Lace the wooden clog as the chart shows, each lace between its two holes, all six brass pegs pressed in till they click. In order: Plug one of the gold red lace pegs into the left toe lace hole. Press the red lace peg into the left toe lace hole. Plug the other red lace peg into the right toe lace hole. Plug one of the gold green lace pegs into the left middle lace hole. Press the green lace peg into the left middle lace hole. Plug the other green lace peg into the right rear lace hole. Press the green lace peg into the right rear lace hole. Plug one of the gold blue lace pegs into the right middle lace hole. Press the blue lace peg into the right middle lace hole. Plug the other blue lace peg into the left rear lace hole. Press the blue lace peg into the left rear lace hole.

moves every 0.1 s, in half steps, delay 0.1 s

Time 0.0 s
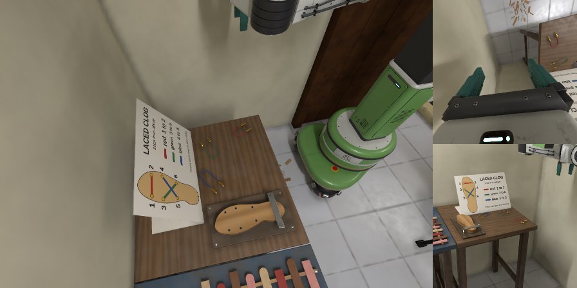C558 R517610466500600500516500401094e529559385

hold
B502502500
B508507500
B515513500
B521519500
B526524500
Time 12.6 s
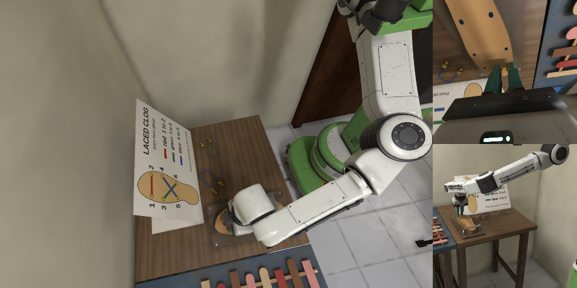C558 R498678286476597496518500402018e587596313

R500522504
R500524506
R500526506
hold
hold
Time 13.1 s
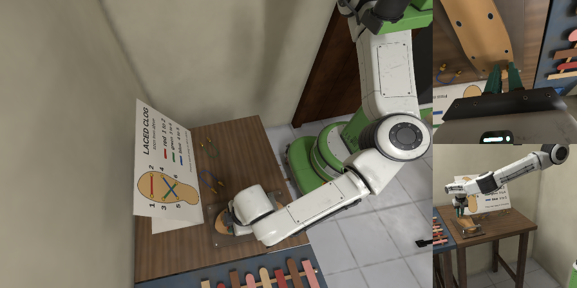C558 R498680285475597495519500402018e587597313

R500504504502500498508
R504492504
R516484505
R527480508500500500500
R529472512493492508500
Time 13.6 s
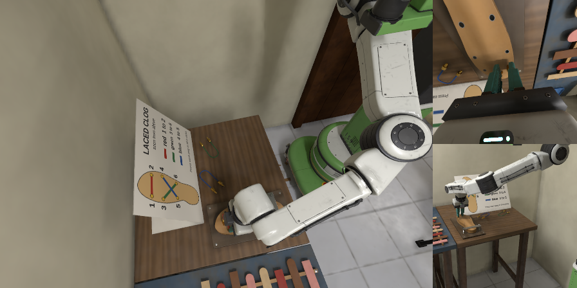C558 R499679286476597495519500402018e588596313

R521464516487480517500
R501458518482472529500
R479458518477466534500
R464458519477464538500
R461460517479466541500
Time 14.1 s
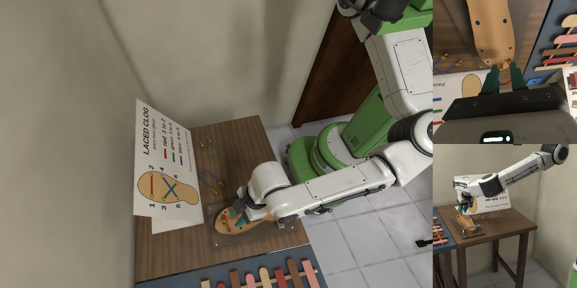C558 R501669290459588474541492409026e605598315

R467466512483474537500
R477476508488482527500
R488486505495490516500e507522515
Re500506504
hold
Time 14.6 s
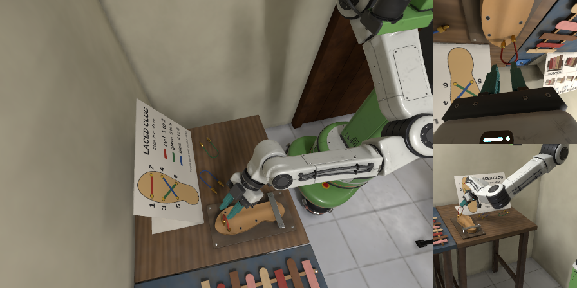C558 R495662293446572457558495419026e609607321

hold
R500512504500486500500
R499522508498470502500
R495526512498456506500
R497524510495448508500e458572547
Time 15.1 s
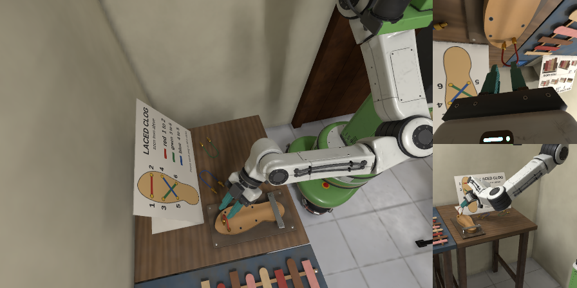C558 R495665293450572451566495425026e607612324

R497526510493444510500e450570550
R497524508491444513500e446566554
R496526504491444515500e444558556
R496524498489448515500
R498518494489458513500
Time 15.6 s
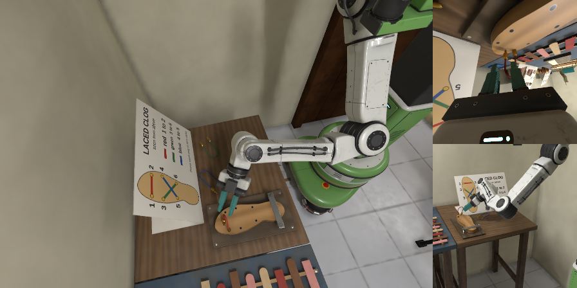C558 R494671295472564429594501465026e594629337

R498512494489468509500
R500506496494482506500
hold
hold
hold
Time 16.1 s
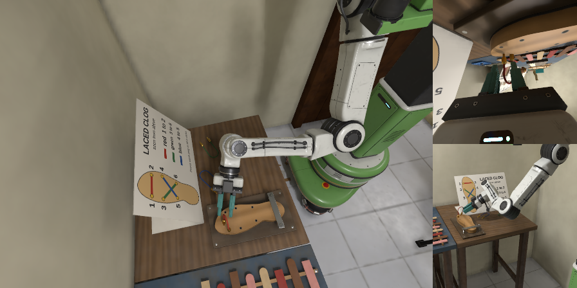C558 R494674293486558420599507488026e587634343

hold
hold
R497500490500500498500
R494504479
R494508475500500496500
R495514482502500494500
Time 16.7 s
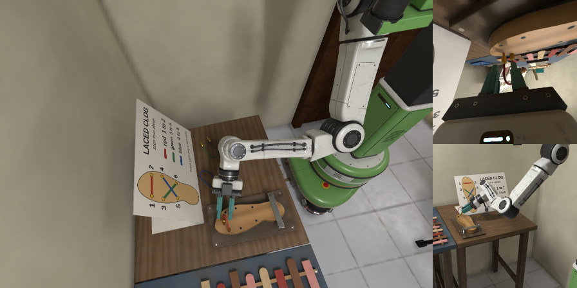C558 R493675290487558420599506488026e585634343

R497514488
R499512492500498498500
R500508498
hold
hold
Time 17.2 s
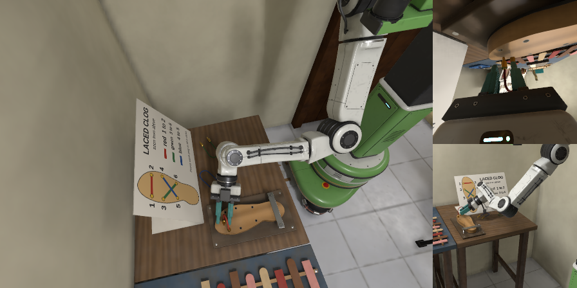C558 R492678288489559420599503489026e583633342

R500498500
hold
hold
R500500500500500500481
hold
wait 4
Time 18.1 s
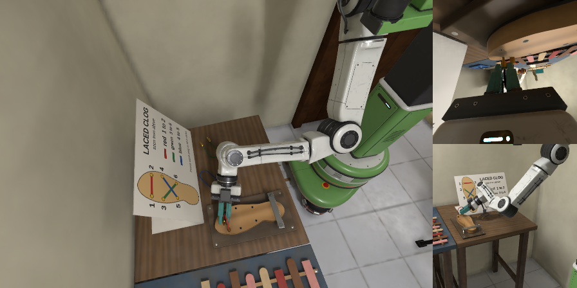C558 R492678288489559420599503489011e583633342

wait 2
R500490504
R499474508e503492490
R501472518512502497500
R503486534533504492500
R505500538549506488500
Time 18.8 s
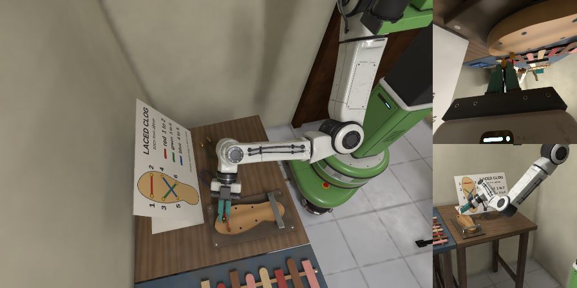C558 R492674290489562422599503488011e583632340

R504510530555506486500
R501510518545506491500
R499506508522504496500
hold
hold
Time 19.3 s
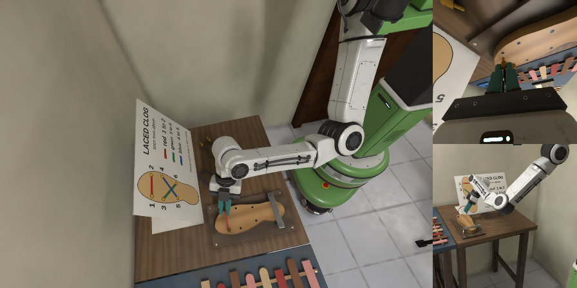C558 R493675296492586450599500484011e581629337

hold
R500506502
R500512502
R500514502e502500498
R500512500
R500510500
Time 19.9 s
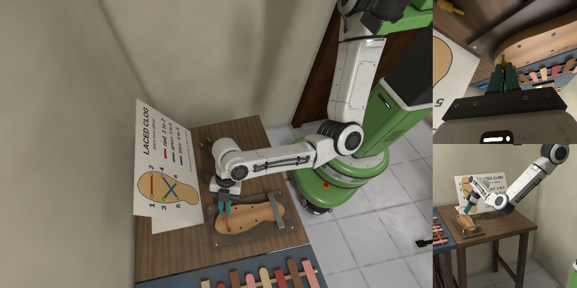C558 R493677296492586450599500484011e581629337

R500510502
R500510502
R500510500
R500510500
hold
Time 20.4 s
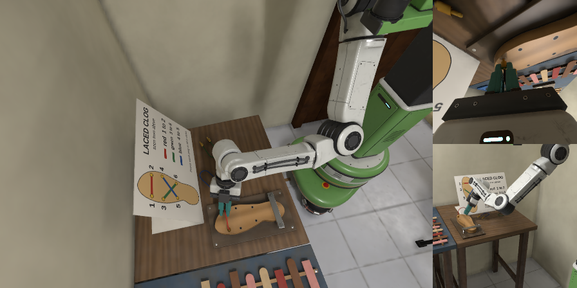C558 R493679296492586450599500484011e581630338

hold
R500510500
R500516500
R500520502
R500522502
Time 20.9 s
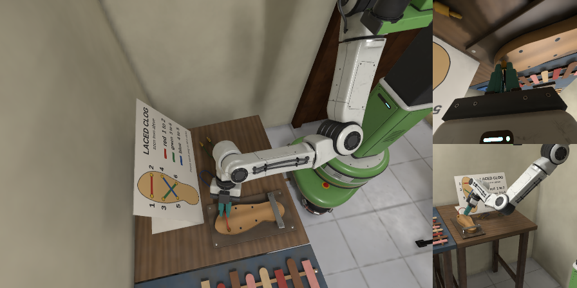C558 R493681296492586450599500484011e581630338

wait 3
R500506502502500500517
R500504502
R500502502
R500500500
hold
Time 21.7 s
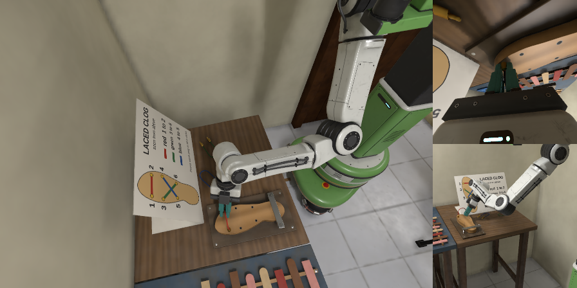C558 R493682296492586450599500484015e581631339

R500496504
R502486522
R503476542502498502500
R499476566511496509500e511514517
R492482586523492516500e510522527
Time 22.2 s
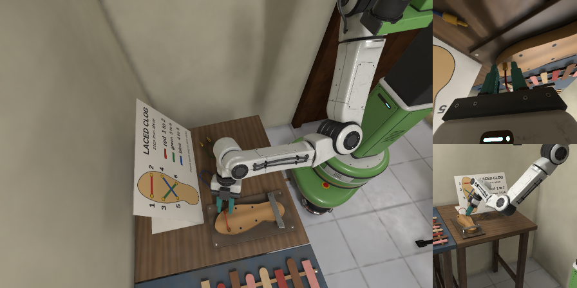C558 R494680300492587451599501484028e582632340

R489490593535486521500e507530541
R485496595544482525500e506534551
R483498595548482528500e504534554
R481498595550482526500e502532556
R481500595553480522500e496530556
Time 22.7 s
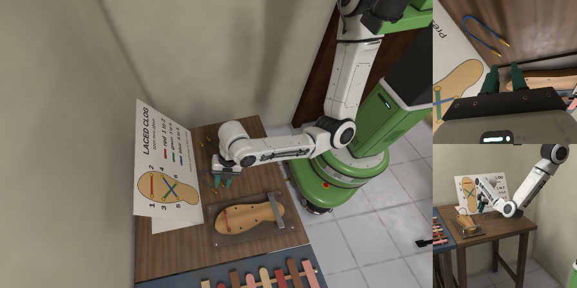C558 R491677324478595478597523500028e584639351

R481502595555480518500e494528556
R479504595555482516500e492524554
R479504595555482512500e492520552
R481504595555482510500e492518550
R481506595556484508500
